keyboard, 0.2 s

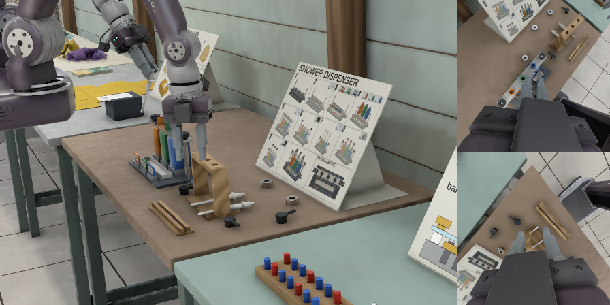R -112 444 1536, -1 100 -1, -98 -1 17, 38. L -232 335 1975, 45 82 -34, -60 0 -80, 12. Base. Camera 615, -2 28 96, 100 7 0

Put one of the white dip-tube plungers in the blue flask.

L> d5 f2 s5 k5 l7 x12
